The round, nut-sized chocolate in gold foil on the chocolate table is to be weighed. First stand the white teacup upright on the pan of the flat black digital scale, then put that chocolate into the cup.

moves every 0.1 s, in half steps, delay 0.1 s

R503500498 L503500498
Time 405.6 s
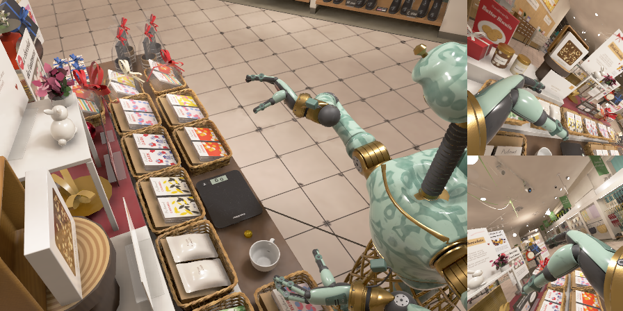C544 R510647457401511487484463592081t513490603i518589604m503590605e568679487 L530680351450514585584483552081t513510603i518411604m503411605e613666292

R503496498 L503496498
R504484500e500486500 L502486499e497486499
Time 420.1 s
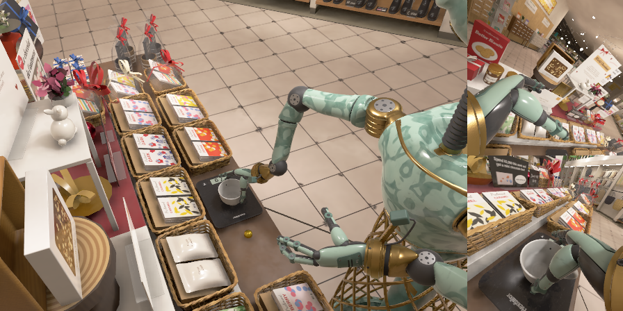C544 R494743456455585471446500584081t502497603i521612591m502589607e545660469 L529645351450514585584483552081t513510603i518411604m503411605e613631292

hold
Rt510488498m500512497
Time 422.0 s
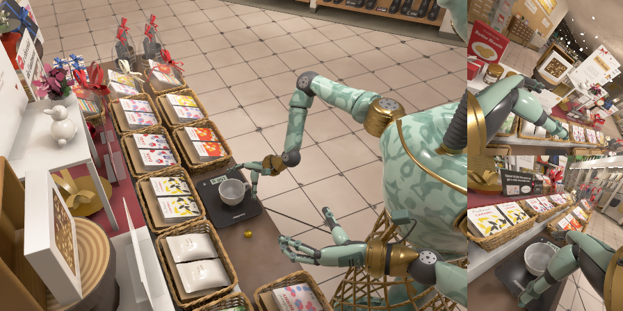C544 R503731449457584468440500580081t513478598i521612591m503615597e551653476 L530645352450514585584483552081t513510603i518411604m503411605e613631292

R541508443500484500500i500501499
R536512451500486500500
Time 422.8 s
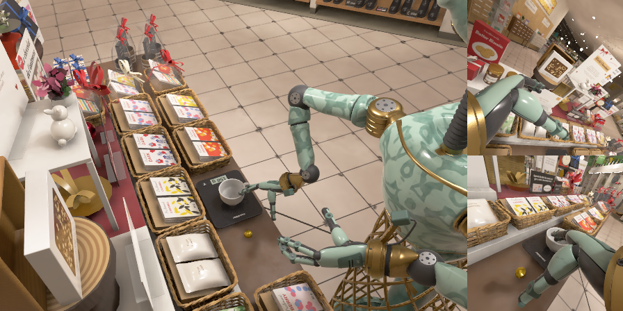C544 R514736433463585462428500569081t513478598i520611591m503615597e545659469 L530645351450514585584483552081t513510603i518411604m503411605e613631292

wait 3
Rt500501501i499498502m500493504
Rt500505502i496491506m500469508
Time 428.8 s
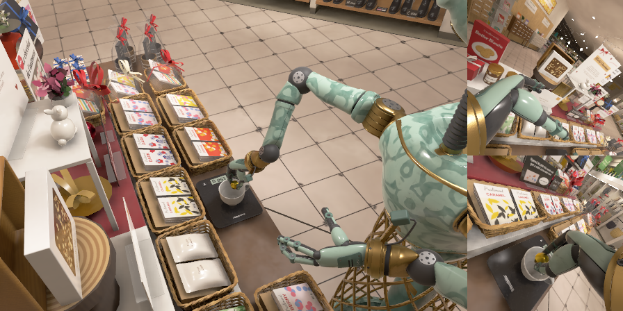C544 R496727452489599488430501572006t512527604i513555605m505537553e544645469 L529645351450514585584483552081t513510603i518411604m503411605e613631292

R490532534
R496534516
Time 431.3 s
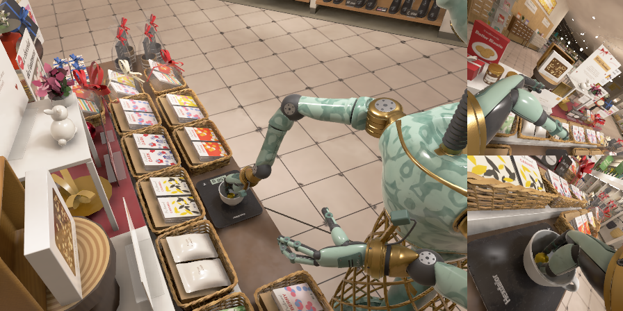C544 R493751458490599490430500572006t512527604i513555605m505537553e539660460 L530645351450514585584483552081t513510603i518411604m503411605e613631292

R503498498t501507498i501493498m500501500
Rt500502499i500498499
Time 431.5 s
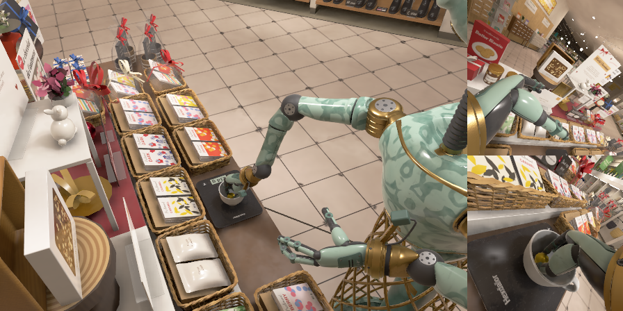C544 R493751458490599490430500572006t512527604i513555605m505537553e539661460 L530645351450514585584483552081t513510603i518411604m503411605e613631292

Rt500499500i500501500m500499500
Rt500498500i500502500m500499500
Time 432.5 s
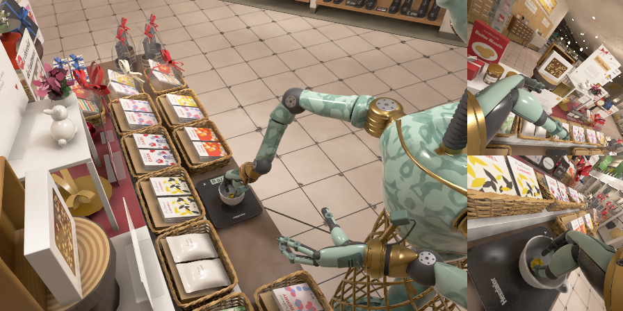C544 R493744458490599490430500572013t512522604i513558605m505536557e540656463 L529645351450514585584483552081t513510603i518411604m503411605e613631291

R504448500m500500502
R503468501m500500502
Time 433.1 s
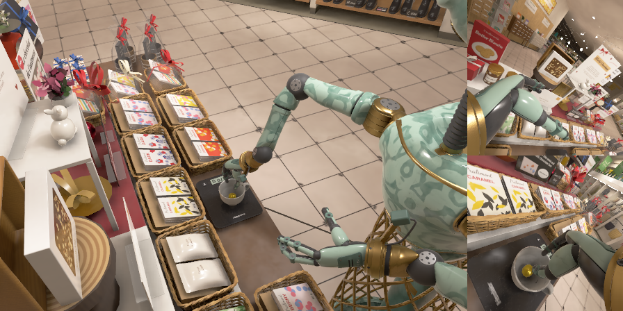C544 R493734458490599490430500572014t513521604i513558605m505536561e543649468 L529645351450514585584483552081t513510603i518411604m503411605e613631292

R503482505495502508500t500486500i500514500
R502466511489502513500t500479500i500521500
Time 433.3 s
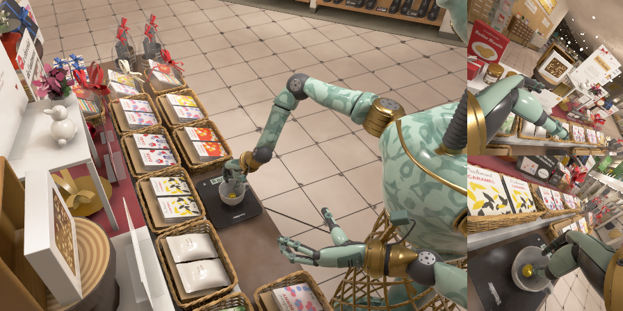C544 R493734458490599490430500572015t513520604i513559605m505536562e543649468 L529645351450514585584483552081t513510603i518411604m503411605e613631292

R502456515484500516500t500477500i500522500
R501450518481500518500t500482499i500516499
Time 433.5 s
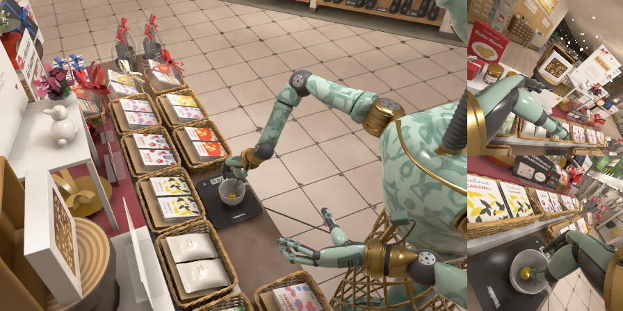C544 R493731459485598486431500572032t513509605i512571605m505537562e546648472 L529645351450514585584483552081t513510603i518411604m503411605e613631292

R500450516482500520500t500488498i500511498
R501454513483500519500
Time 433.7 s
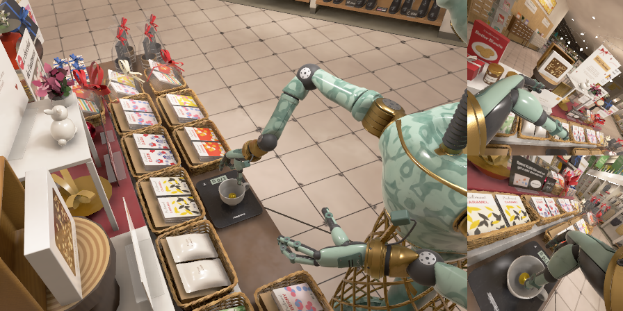C544 R493725460478595479431500572053t513495605i512584605m505537562e552647478 L530645351450514585584483552081t513510603i518411604m503411605e613631292

R500460512486500515500
R501466509487500513500
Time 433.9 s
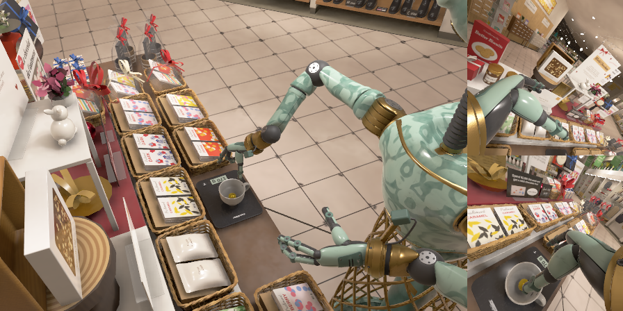C544 R492720462472592473431500572060t513491603i512588604m505537562e559648483 L530645352450514585584483552081t513510603i518411604m503411605e613631292

R501472506490500511500
R501476506493500509500
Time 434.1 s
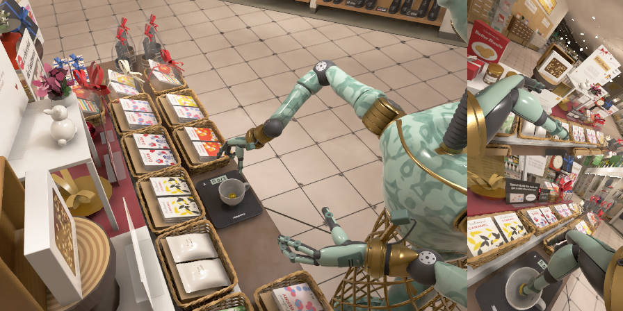C544 R492716463467589468431500572061t513490603i512589603m505537562e564651486 L530645351450514585584483552081t513510603i518411604m503411605e613631292

R502486503497500507500
hold
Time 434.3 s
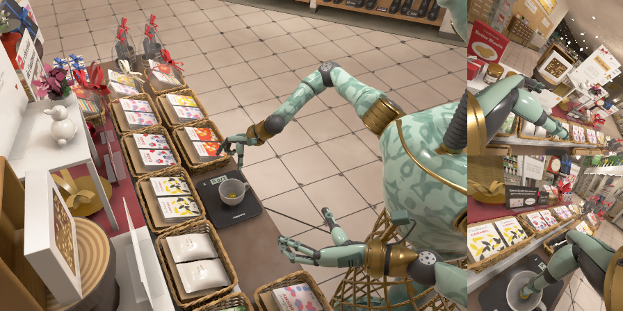C544 R492714463465587466431500572061t513489603i512589603m505537562e567653487 L529645351450514585584483552081t513510603i518411604m503411605e613631292

hold
hold
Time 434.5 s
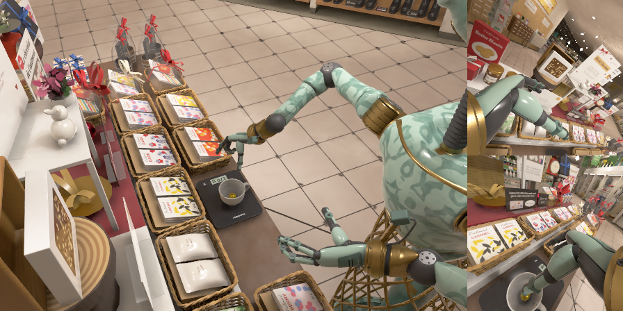C544 R492713464463587466431499572061t513489603i512589603m505537562e568653487 L530645351450514585584483552081t513510603i518411604m503411605e613631292

hold
hold
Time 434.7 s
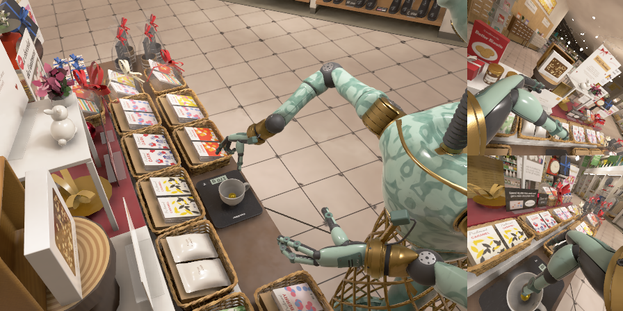C544 R492713464463587466431499572061t513489603i512589603m505537562e568653487 L529645351450514585584483552081t513510603i518411604m503411605e613631292

hold
hold
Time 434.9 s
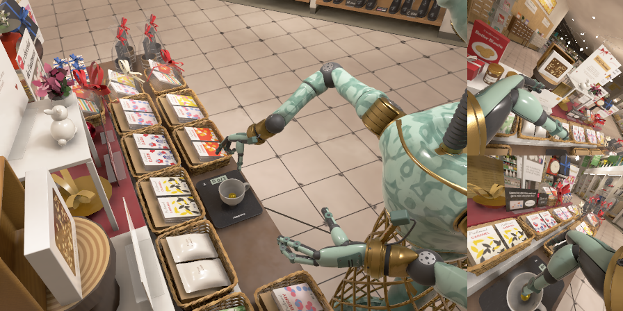C544 R492713464463587466431499572061t513489603i512589603m505537562e568653487 L529645351450514585584483552081t513510603i518411604m503411605e613631292

hold
hold
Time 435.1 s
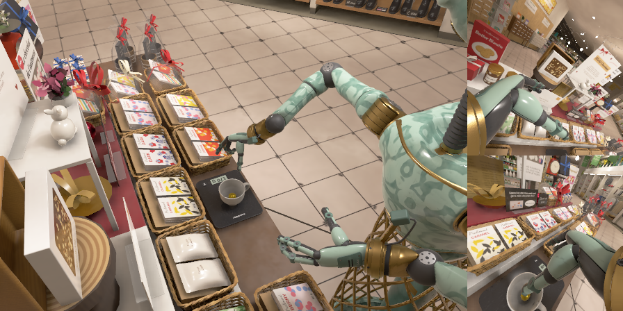C544 R492713464463587466431499572061t513489603i512589603m505537562e568653487 L530645351450514585584483552081t513510603i518411604m503411605e613631292

hold
hold
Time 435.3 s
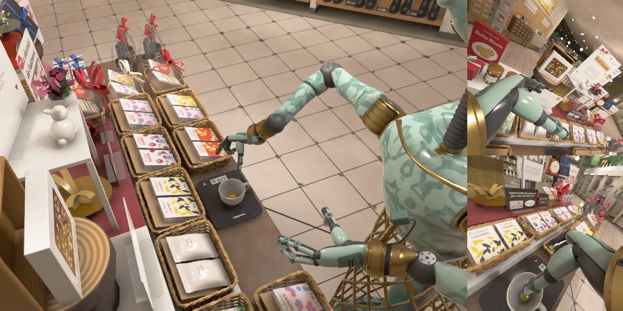C544 R492713464463587466431499572061t513489603i512589603m505537562e568653487 L530645351450514585584483552081t513510603i518411604m503411605e613631292

done
